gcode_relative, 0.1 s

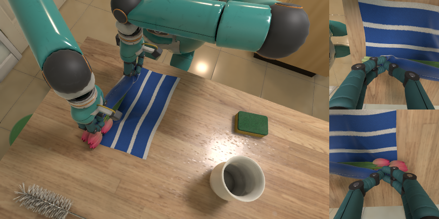R 567 21 78, 0 0 -100, 100 6 0, 0, tips 0 -7 146, 12 3 146, -12 3 146. L 368 26 59, 1 0 -100, 100 6 1, 0, tips 0 7 145, 12 -4 146, -12 -3 146. Base. Camera 688 223 614, -39 -9 -92, -40 91 8

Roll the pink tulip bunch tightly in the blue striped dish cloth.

T1 G91 G1 X-0.3 Y1.0 Z-0.4
T2 G91 G1 X-0.2 Y0.6 Z-0.6
